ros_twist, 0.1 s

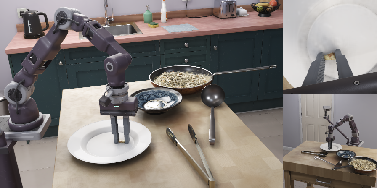R 489 -181 19, 0 0 -100, -99 16 0, 23. Camera 603 -1133 594, -4 91 -40, 100 2 -5

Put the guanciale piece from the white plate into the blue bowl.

twist: {linear: {x: 0.008, y: 0.023, z: 0.088}, angular: {x: -0.01, y: 0.00, z: 0.08}}
gripper: {position: 0.021}
